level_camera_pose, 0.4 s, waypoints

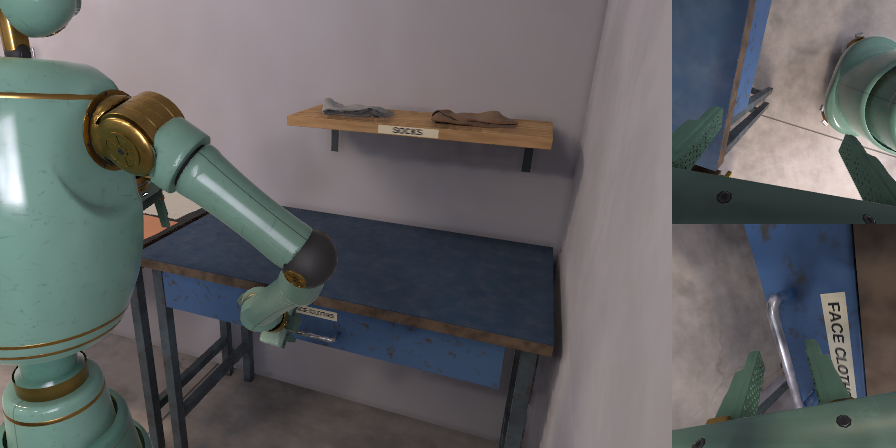R -90 686 1057, 27 67 69, 26 -74 61, 40. L -441 479 1139, 15 98 10, -32 14 -94, 110. Base. Camera 1390, 1 36 93, 100 -2 0
R477671514527567569526426561040 L390620535515598510468514406110 B500500500

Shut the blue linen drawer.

R473654503518580557531440574101
